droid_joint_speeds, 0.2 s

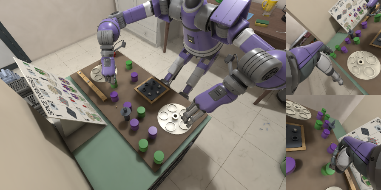R joints 105 38 -66 93 73 -65 2, 601 -83 84, 0 -1 -100, 68 73 -1, 2, tips 18 34 106, 18 58 108, 6 45 64, -10 42 57. L joints 88 73 -28 102 85 -81 0, 525 363 202, 0 0 -100, -93 38 -1, 96, tips 15 12 123, 21 -106 124, 4 -106 125, -13 -107 122. Torso joints 309. Base. Camera 845 431 652, -41 -47 -79, -73 68 -3

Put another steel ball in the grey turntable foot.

[-0.07, -0.08, -0.06, 0.55, -0.39, -0.07, 0.70, 1.00, 0.000, 0.000, 0.000, 0.000, 0.000, 0.000, 0.000, 0.000, 0.000, 0.000, 0.000, 0.000, 0.00, 0.00, 0.00, 0.00, 0.00, 0.00, 0.00, 0.00, 0.000, 0.000, 0.000, 0.000, 0.000, 0.000, 0.000, 0.000, 0.000, 0.000, 0.000, 0.000, 0.000, 0.000, 0.000, 0.00]
